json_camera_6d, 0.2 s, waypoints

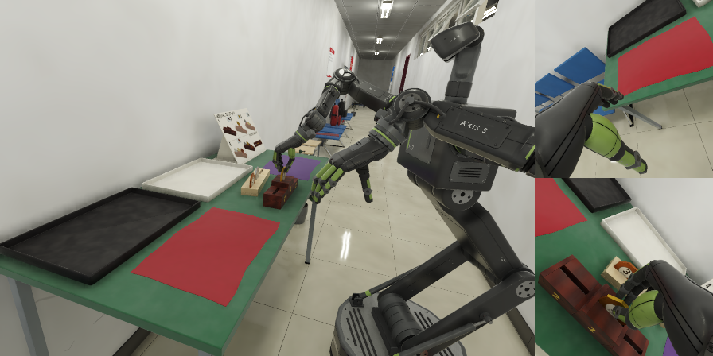R 62 -36 1130, -7 93 37, -99 -9 5, 8, tips 15 34 125, 20 59 125, 3 55 126, -13 52 122, -27 53 109. L 166 40 627, -5 94 33, 100 5 1, 96, tips 15 12 123, 21 -106 124, 4 -106 125, -13 -107 122, -28 -104 102. Base. Camera 1235, 6 -94 -33
{"right": {"position": [0.062, -0.036, 1.130], "rotation": [-0.078, 0.363, -0.929, -0.995, -0.093, 0.047], "gripper": 0.008, "thumb": [0.015, 0.034, 0.125], "index": [0.020, 0.059, 0.125], "middle": [0.003, 0.055, 0.126], "ring": [-0.013, 0.052, 0.122], "little": [-0.027, 0.053, 0.109]}, "left": {"position": [0.166, 0.040, 0.627], "rotation": [0.006, -0.332, 0.943, 0.999, 0.053, 0.012], "gripper": 0.096, "thumb": [0.015, 0.012, 0.123], "index": [0.021, -0.106, 0.124], "middle": [0.004, -0.106, 0.125], "ring": [-0.013, -0.107, 0.122], "little": [-0.028, -0.104, 0.102]}, "base": [0.000, 0.000, 0.000]}

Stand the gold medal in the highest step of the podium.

{"right": {"position": [0.062, -0.057, 1.124], "rotation": [-0.078, 0.363, -0.928, -0.995, -0.092, 0.047], "gripper": 0.034, "thumb": [0.015, 0.021, 0.124], "index": [0.020, 0.072, 0.125], "middle": [0.004, 0.067, 0.125], "ring": [-0.013, 0.069, 0.123], "little": [-0.027, 0.072, 0.109]}, "left": {"position": [0.166, 0.040, 0.627], "rotation": [0.006, -0.331, 0.944, 0.998, 0.054, 0.013], "gripper": 0.096, "thumb": [0.015, 0.012, 0.123], "index": [0.021, -0.106, 0.124], "middle": [0.004, -0.106, 0.125], "ring": [-0.013, -0.107, 0.122], "little": [-0.028, -0.104, 0.102]}, "base": [0.000, 0.000, 0.000]}
